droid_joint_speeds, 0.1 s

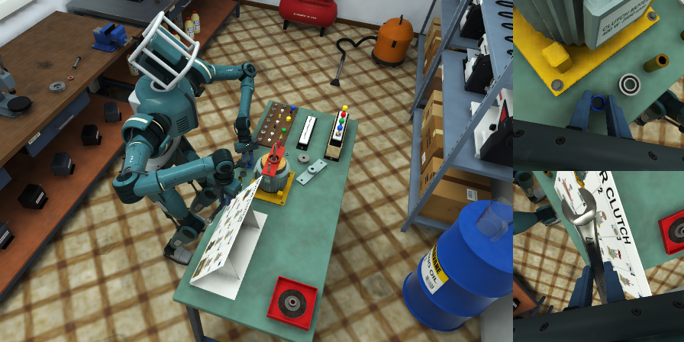R joints 127 64 -109 100 -72 101 -43, 430 -346 1101, 0 0 -100, 98 -20 0, 17. L joints 62 54 -101 125 -142 48 36, 367 118 785, 32 -37 -87, -76 -65 0, 22. Torso joints 385. Base. Camera 737 -1047 2150, -18 63 -76, 95 32 4

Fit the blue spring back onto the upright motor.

[0.00, 0.00, 0.00, 0.00, 0.00, 0.00, 0.00, 1.00, 0.21, 0.10, 0.11, 0.24, 0.29, 0.20, -0.07, 0.99, 0.000, 0.000, 0.000, 0.00]
